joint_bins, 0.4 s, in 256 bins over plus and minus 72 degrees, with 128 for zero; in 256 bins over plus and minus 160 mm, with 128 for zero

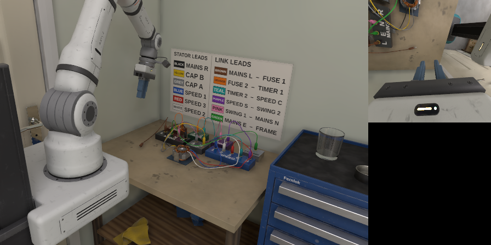R joints -18 30 99 5 68 90, 510 165 254, -30 0 -95, -92 -26 29, 23. Torso joints 602. Base. Camera -376 -642 602, 78 52 -36, 56 -82 3

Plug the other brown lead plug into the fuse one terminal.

137 127 142 150 118 128 53 128 128 128 128
